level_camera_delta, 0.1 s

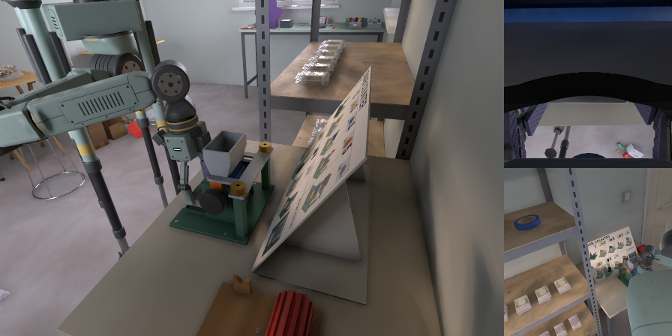R -135 392 534, 10 99 -4, -35 0 -94, 91. Base. Camera 435, -3 54 84, 100 5 0

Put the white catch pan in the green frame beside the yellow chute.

R500504500501500500495 B500500500
